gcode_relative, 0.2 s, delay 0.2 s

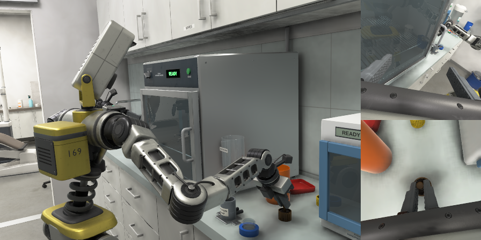R 407 -536 57, 54 -10 -83, -19 -98 0, 12. L 323 140 310, 26 -91 -33, -95 -29 5, 110. Base. Camera -531 -997 499, 71 69 -15, 69 -72 -6

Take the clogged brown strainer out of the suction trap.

T1 G91 G1 X0.0 Y0.0 Z0.0 A-0.1 B-0.2 C-0.1 S42.4
